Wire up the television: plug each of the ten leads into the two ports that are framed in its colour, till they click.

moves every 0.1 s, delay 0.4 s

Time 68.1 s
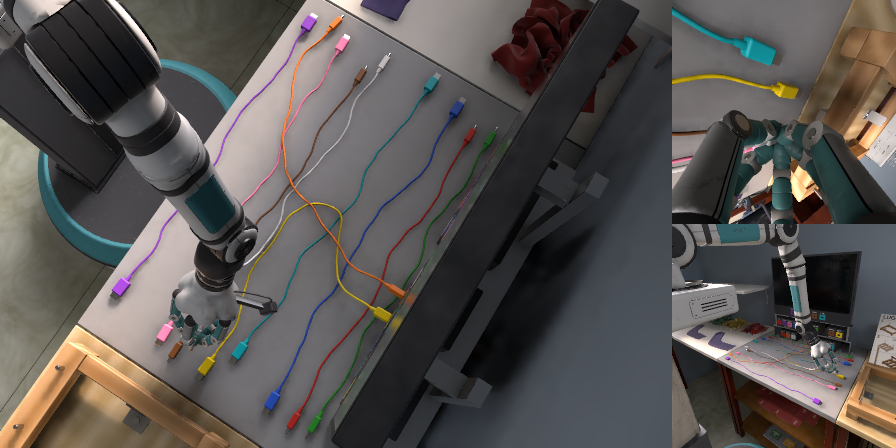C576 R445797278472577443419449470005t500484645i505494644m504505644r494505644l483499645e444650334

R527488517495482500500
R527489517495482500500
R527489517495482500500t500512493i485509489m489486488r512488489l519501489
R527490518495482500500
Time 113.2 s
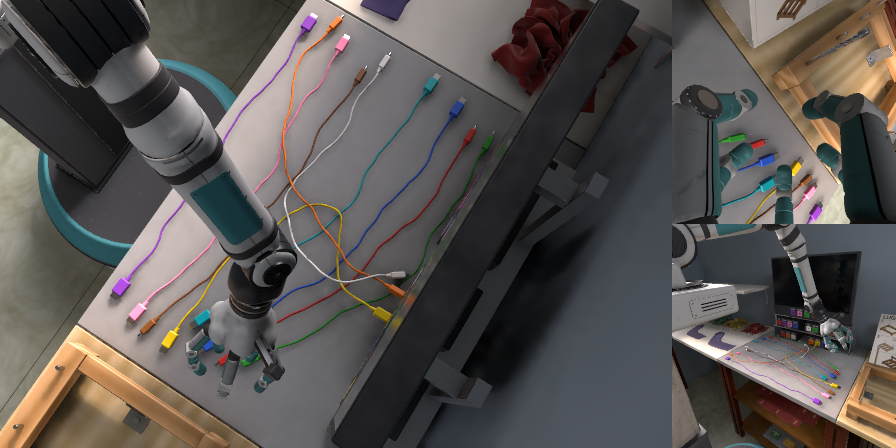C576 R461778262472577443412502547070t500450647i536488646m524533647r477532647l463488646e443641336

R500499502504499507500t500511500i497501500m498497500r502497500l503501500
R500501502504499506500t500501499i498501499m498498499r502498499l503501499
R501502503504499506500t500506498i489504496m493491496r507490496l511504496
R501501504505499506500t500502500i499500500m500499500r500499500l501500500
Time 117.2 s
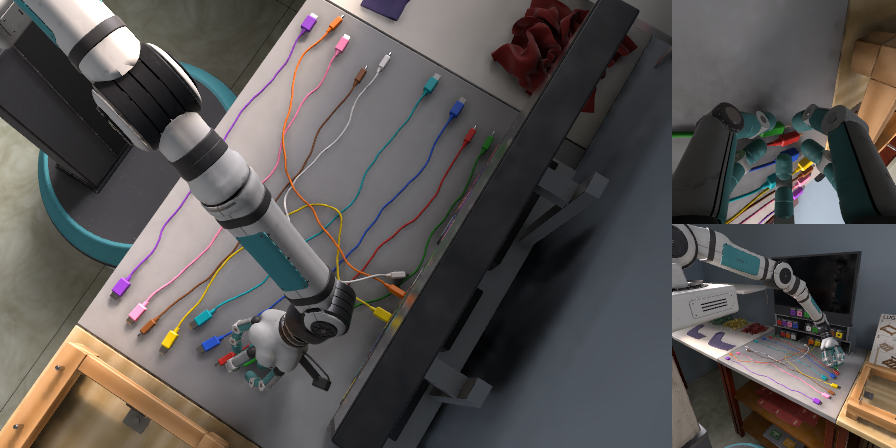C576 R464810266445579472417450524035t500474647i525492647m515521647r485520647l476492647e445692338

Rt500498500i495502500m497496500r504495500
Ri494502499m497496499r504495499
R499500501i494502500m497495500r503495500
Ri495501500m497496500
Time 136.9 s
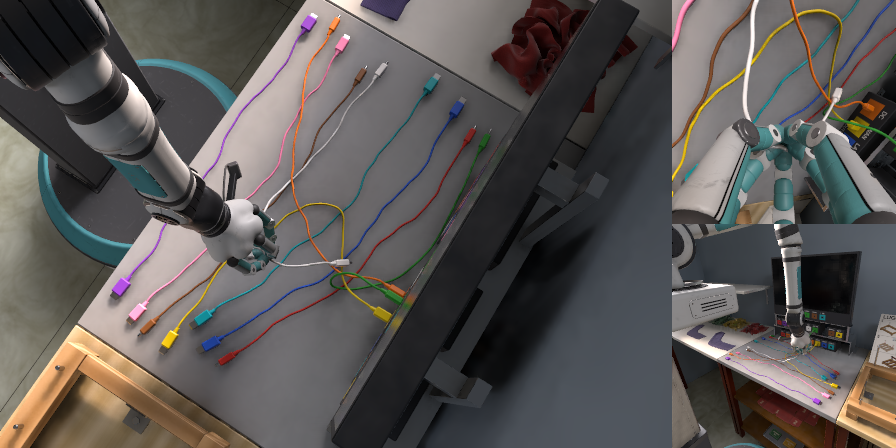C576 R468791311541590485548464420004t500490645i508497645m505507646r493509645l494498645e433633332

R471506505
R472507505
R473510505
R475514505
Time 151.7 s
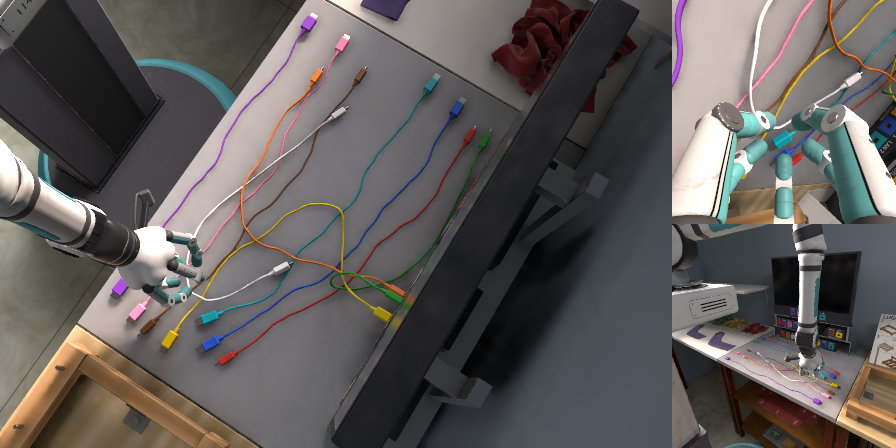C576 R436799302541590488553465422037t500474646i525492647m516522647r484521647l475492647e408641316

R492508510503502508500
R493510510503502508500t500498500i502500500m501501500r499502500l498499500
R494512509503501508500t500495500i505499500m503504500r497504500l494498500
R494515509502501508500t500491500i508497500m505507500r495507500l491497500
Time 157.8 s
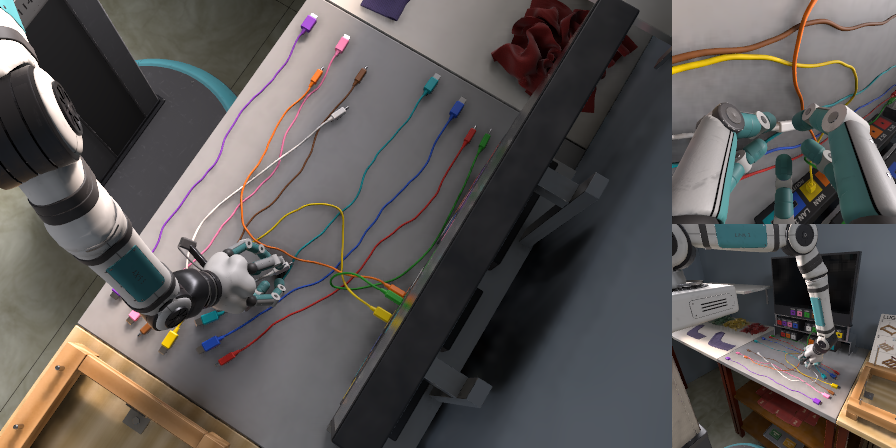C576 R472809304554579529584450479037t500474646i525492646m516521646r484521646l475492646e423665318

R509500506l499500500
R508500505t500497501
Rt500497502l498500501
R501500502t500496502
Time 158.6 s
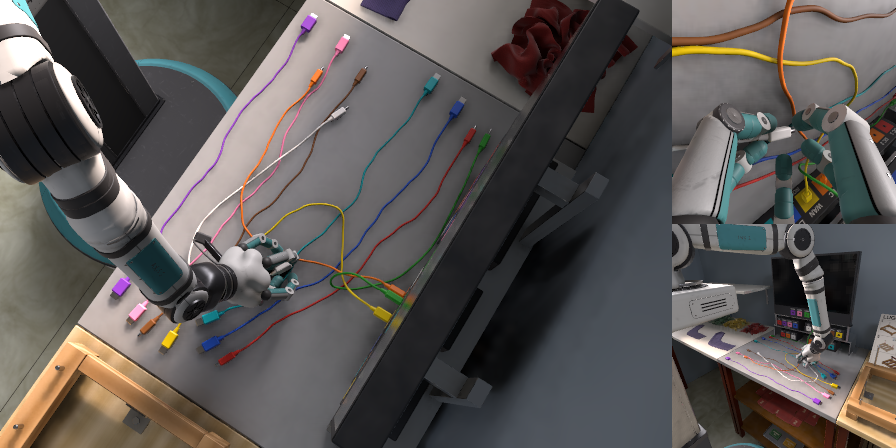C576 R477810307554579529584450479036t500475646i525492646m516521646r484521646l475492646e427665320

R500500501t500499500i496502500m497496500r503496500l505501500
Ri496502500m497496500r503496500l505501500
Ri495501500m497496500r503496500l499500500
Ri495501500m497496500r503496500
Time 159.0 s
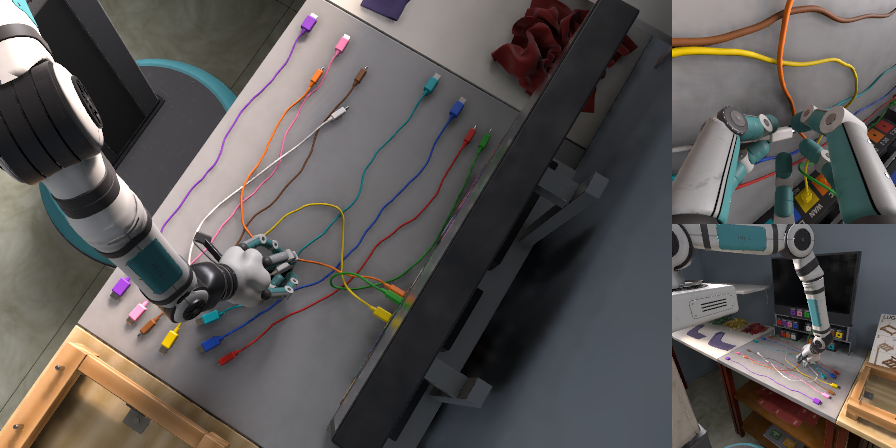C576 R477811307554579529584450479029t500479647i522493646m513519646r486518647l478493647e427665320

Ri495501500m497496500r503496500
Ri495502500m497496500r503496500
Ri495502500m497496500r503496500
Rt500501500i498501499m499498499r502498499l503501499
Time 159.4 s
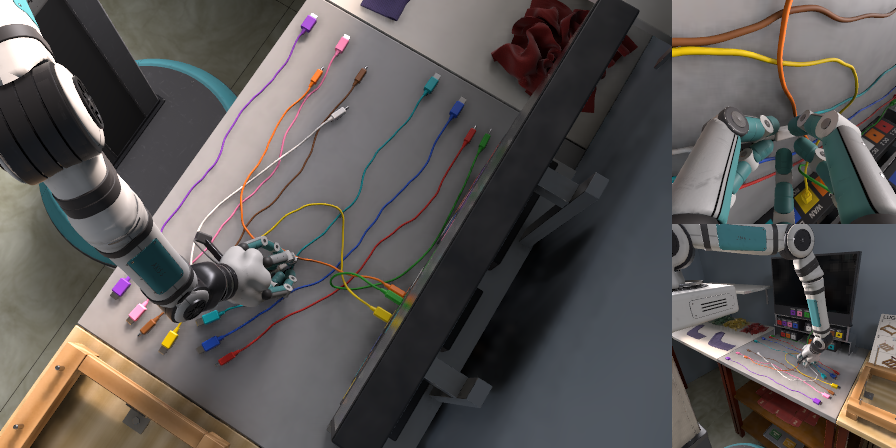C576 R477811307554579529584450479021t500479646i518494647m510514647r490514647l481494647e427665320

Rt500505498i493502495m495493495r505493495l509503496
Rt500509496i488504492m492489491r508489491l515504493
Rm493490493
Rt500502499i496503497m497496497r504497497l504501498
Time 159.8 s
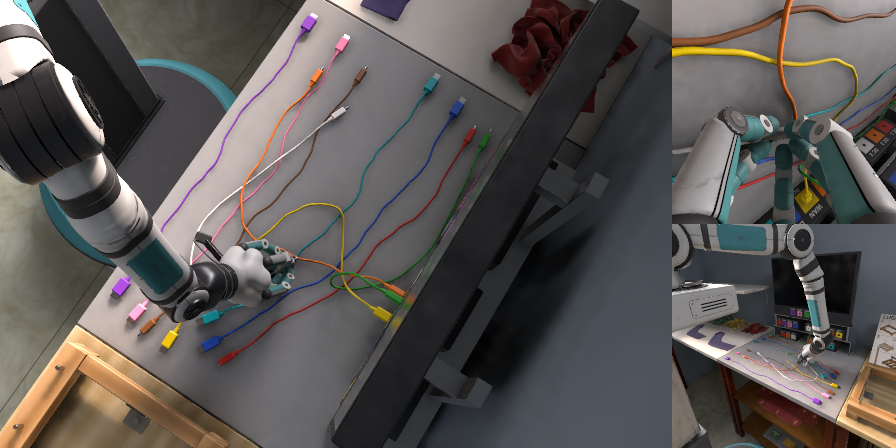C576 R477811307554579529584450478015t500478646i512496647m507510647r493510647l479494647e427665320

Rt500502499i495504497m496496497r505496497l505501498
Rt500503499i494504496m495494496r506495496l506501497
R500500501t500504498i493505495m495493495r507494495l507502496
Ri493504496m495494495r506495495
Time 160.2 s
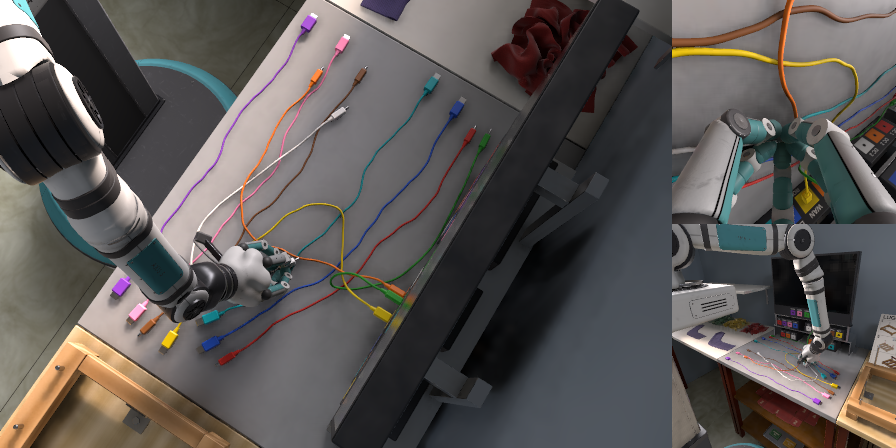C576 R477811307554579529584450478007t500483644i509495644m505506644r494506644l485496644e427665320

Rt500505498i492505495m494493495r507494495l508502496
Ri491505495r507493495l509502496
Rm494492495
Rt500505497m493492494r507493494l509502495
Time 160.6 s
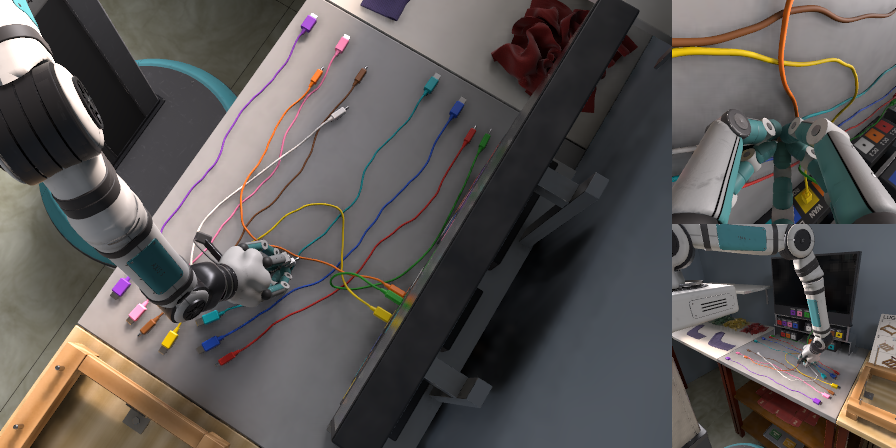C576 R477811307554579529584450478007t500483645i509495644m506507645r494506645l485496644e427666320

Rt500506497r508492494
Ri490506493m493491493r508492493l510503494
Rt500506497m492491493r508491493l511503494
Rt500507496i489506492m492490492r509491492
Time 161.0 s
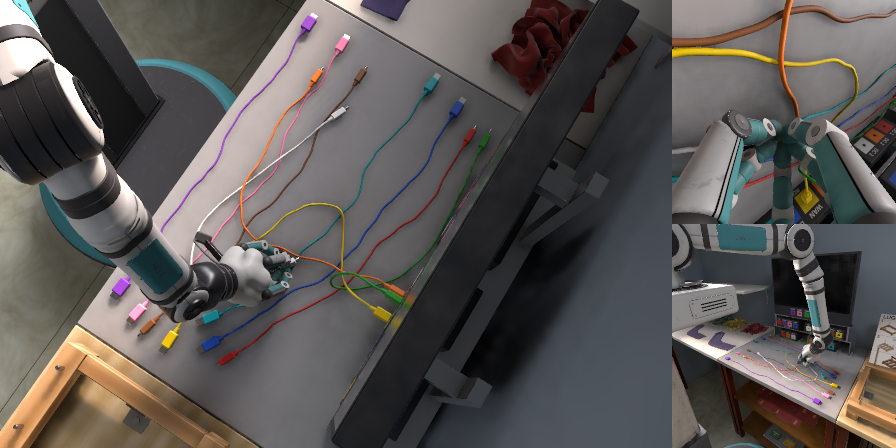C576 R477811307554579529584450478006t500483645i508495645m505506645r494505645l486496645e427666320

Rt500507497i489506493
Rl512503493
hold
Ri489506493
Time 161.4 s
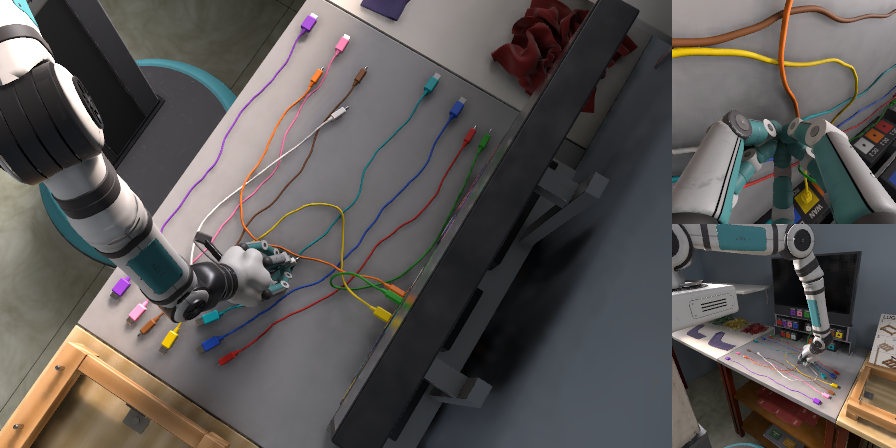C576 R477811307554579529584450478006t500484644i508495644m505506645r494505645l486496645e427666320

Rt500504498i493505496m493492495r507494495l508502496
Rt500501499i497504498m496496497r504497497l504501498
Rt500499502i505501502m501503502r500503502l496498502
Rt500496502i511499502m506509501r494510502l495498502
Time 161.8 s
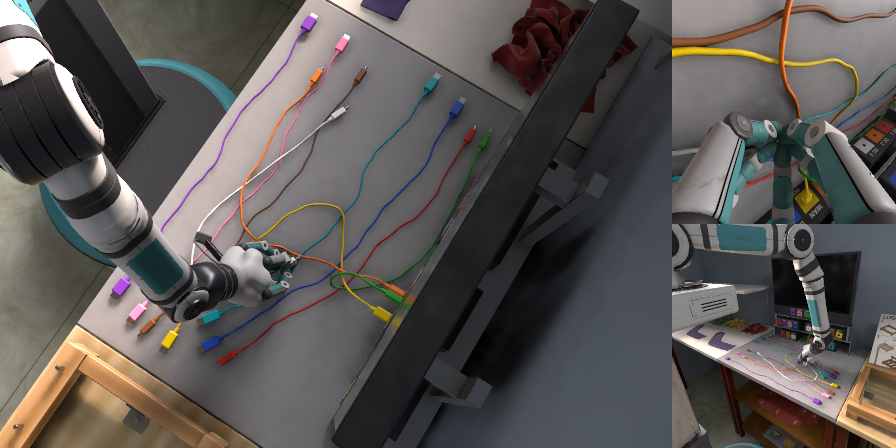C576 R477811307554579529584450478004t500485645i507495644m505506645r495505644l486496644e427666320

Rt500493501i513498501m507511500r493512501l493497501
R499498501t500488501i513497501m508511500r492513501l491496501
Rt500491500i510497500r494509500
R499498500t500493500
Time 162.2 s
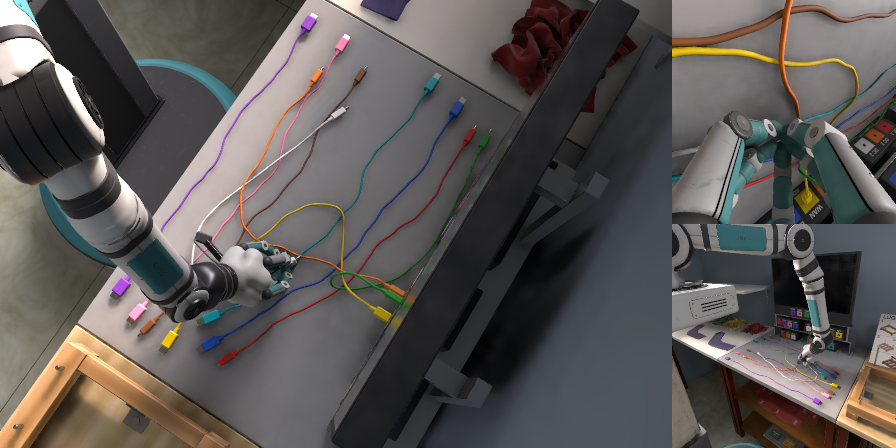C576 R477811307554579529584450478009t500484646i510495646m507509646r493507646l484495646e427665320

Rt500494501m501502500
R500498501l498500500
R500498501m499499500l500501500
R499498501t500503499i494502497m496494497r504495497l507503497
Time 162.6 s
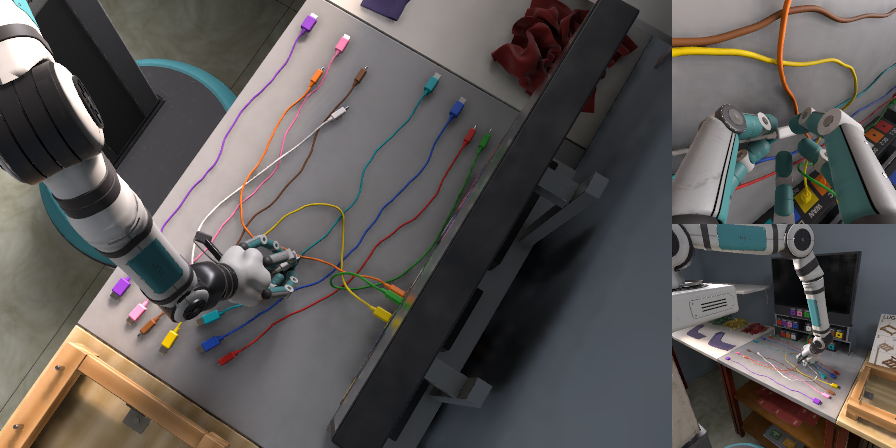C576 R477810307554579529584450478034t500475646i524492646m515520646r485520646l476492646e427665320

R499498501t500508497i488504495m492490495r507490495l513504494
Rt500510496i486505494m492489493r509488494l515504493
Rt500507497m495493495l509502495
Rt500494504i510497505m507509505r494509505l489496505
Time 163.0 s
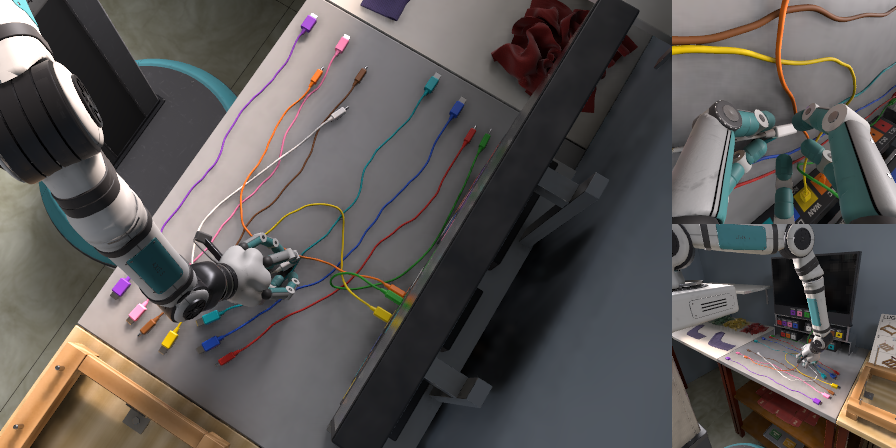C576 R477810307554579529584450478037t500472646i525492646m515520646r485521646l475492646e427664320

Ri513496506r492511506
hold
hold
hold
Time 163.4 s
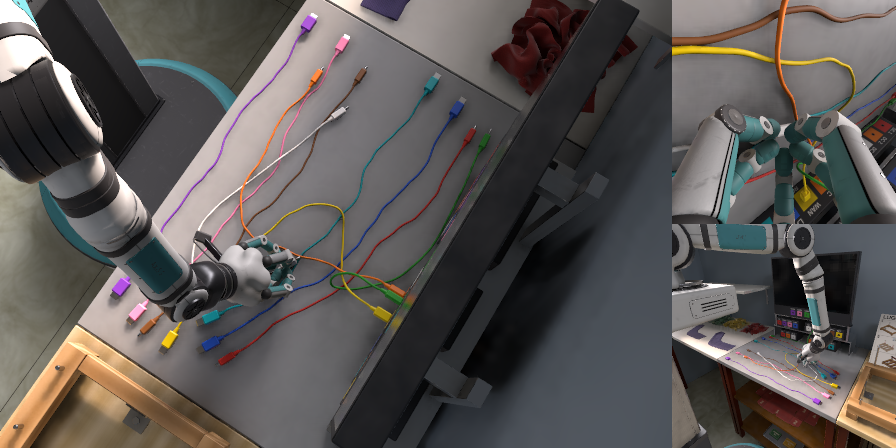C576 R477810307554579529584450478013t500481642i512496641m507510640r493510641l489496640e427664320

hold
Rt500500499
hold
Rt500504500i497501500m498498500r502498500l502501500
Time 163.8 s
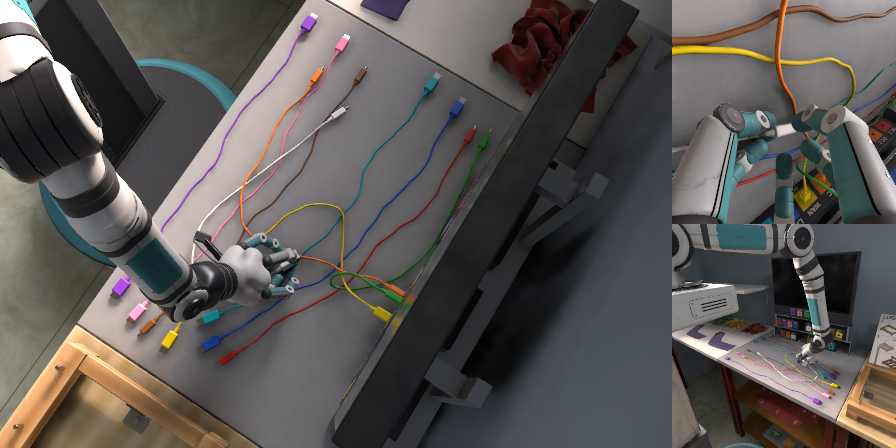C576 R477810307554579529584450478037t500473647i525492647m515521647r485521647l475491647e427664320

R500499501500499500500t500508500i494502500m496495500r504495500l506502500
R501500501500498500500t500510500i491503500m494492500r505492500l509503500
R502501501500497500500t500511500i490503500m493491500r506491500l511504500
R501502502t500505500i495502500m496495500r503495500l505502500
R501501501500499500500t500504499i494502499m497495499r504495499l506502499
R500501501t500503498i496501497m497496497r503496497l505501497
R499501501t500506497i492503495m495493495r505493495l509502495
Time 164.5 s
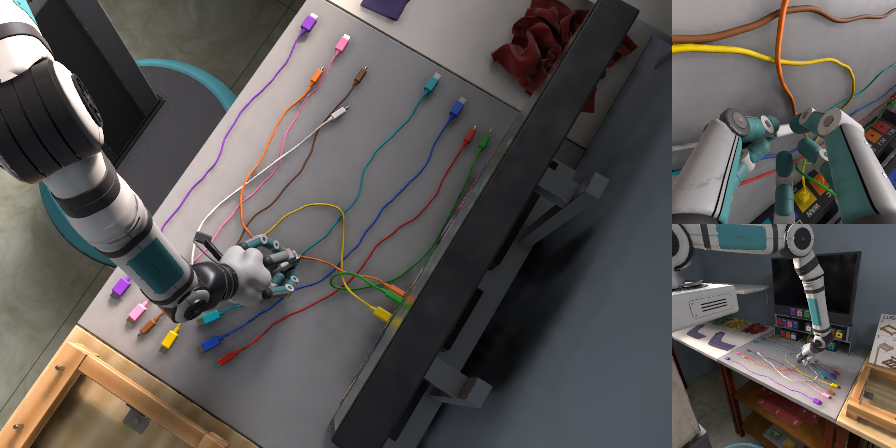C576 R477810308554579530584450480022t500482647i519494647m511516647r489516647l481494647e427665320

R499501501
Rt500505498i494502497m496494497r504495497l509501496
Rm496495497l508501496
Ri496501499m497496498r503496498l507501497
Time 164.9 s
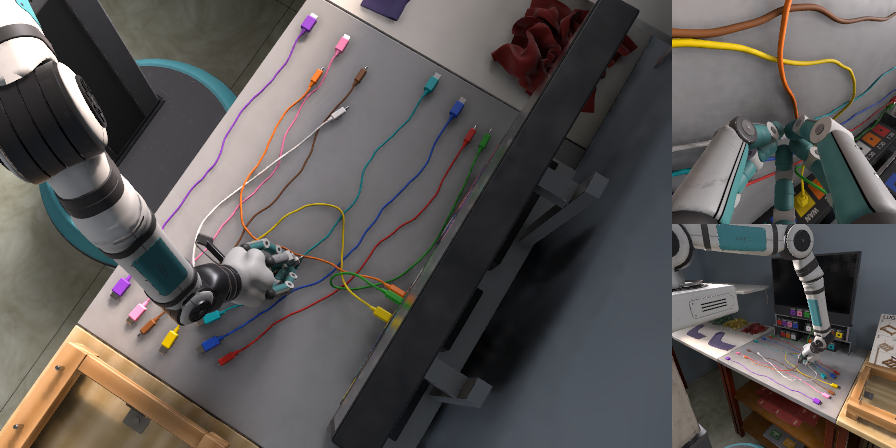C576 R478811308553579531585450482009t500487646i512496645m507510646r493510646l486497646e427666320

R498499500t500503498i496502498
R495496499
R492494499500501500500
R490494499t500504498i494502497m496495496r504495497l508501496
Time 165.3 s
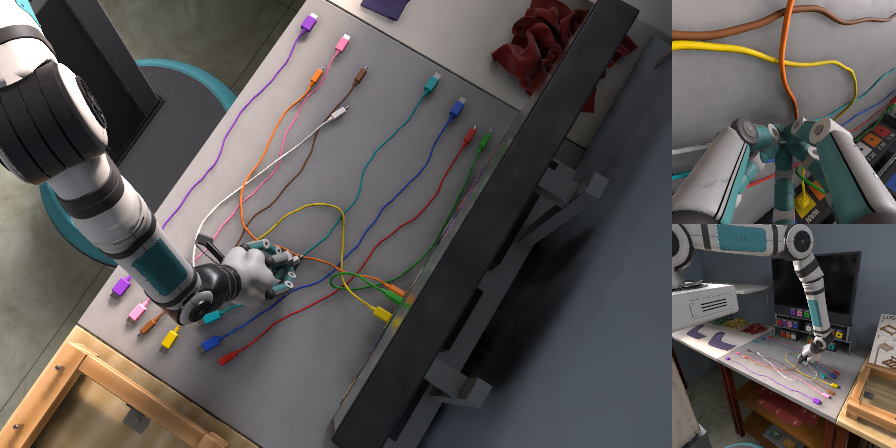C576 R478811308553579531585450482005t500489645i510496644m506508645r494508645l487498646e427666320

R488495499500502500500t500505497i493502496m495494495r504494496l509502495
R487497500500503500500t500497502i501500502m501501502r499501502l499498501
R487499500500503500500t500501499i499501499m499498499r501499499l504500498
R487500500500503500500t500505497i493503495m495493495r505494495l510502494
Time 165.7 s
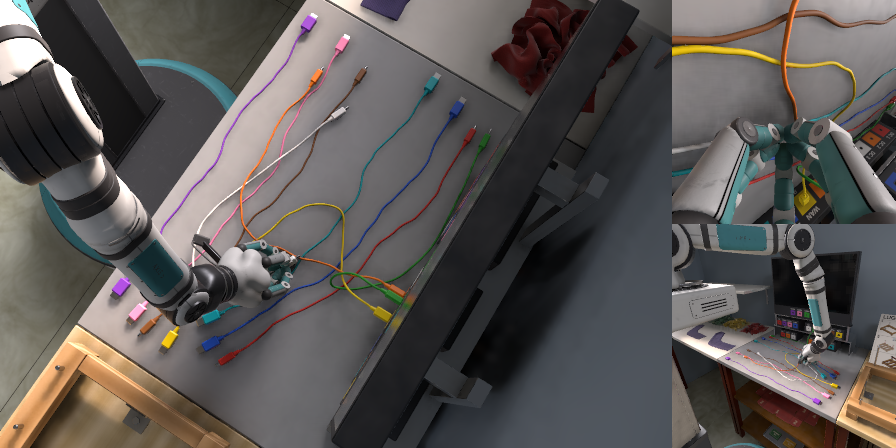C576 R475810307553579531585450481005t500489645i510496645m506508645r494508645l488497646e425664319

R488501500500503500500t500499500i501500500m499500500r500501500l499500500
R490504500t500502499i496502498m497496498r503497498l504502498
R492505500500501500500
R496502500t500497500i501500499m501501499r499501499l499500499
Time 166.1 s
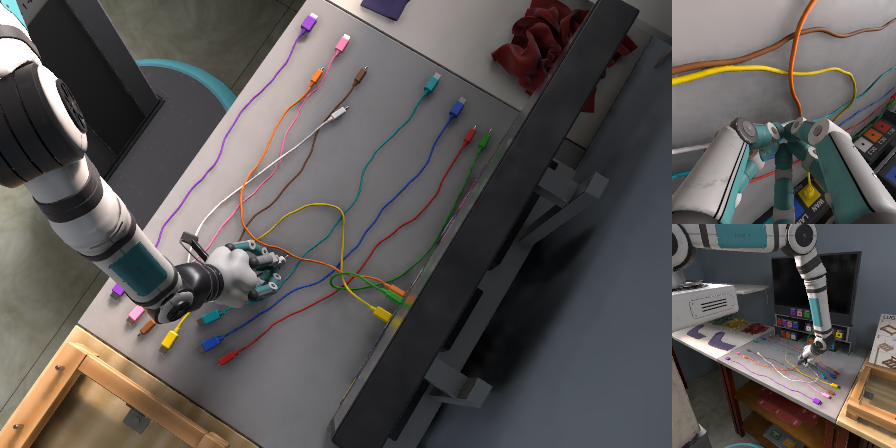C576 R470809307554579529584450477007t500488646i511496645m507509646r493509646l488496646e422663318

R499499500t500489501i510497501m507509500r493509501l490497501
R500498501t500486501i514496501m509513500r491513501l486496501
R499498501m508511501
R499498501i507498501r496506501l491497501
